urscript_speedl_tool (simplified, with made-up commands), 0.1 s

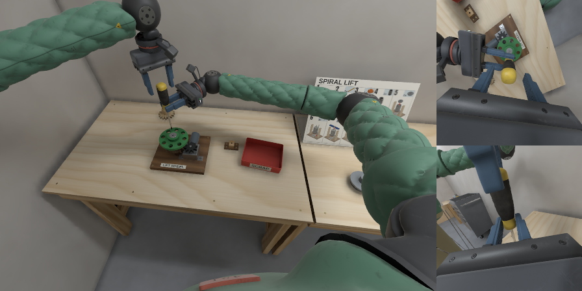R -182 438 555, -78 6 -62, -62 0 78, 26. L -184 359 554, 0 100 0, -78 0 -62, 62. Base. Head -18 49. Camera 720, 0 76 65, 100 0 0

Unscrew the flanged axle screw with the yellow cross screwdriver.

right: speedl(in_tool([0.000, 0.000, 0.000, 0.00, 0.00, 0.00]), a=5)
right: rq_move(254)
left: speedl(in_tool([-0.002, 0.001, 0.089, 0.00, 0.00, 0.00]), a=5)
left: rq_move(111)
set_base([0.000, 0.000, 0.00])
set_head([0.00, 0.00])
